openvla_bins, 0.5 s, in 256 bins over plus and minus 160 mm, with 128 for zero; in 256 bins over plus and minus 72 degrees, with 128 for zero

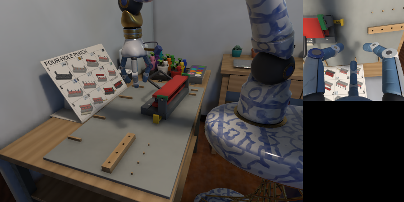R -54 -73 678, 4 89 45, -84 27 -46, 50, tips 0 -33 147, 29 16 146, -28 17 147. Base. Camera 453, -3 -89 -45

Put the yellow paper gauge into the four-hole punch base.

done
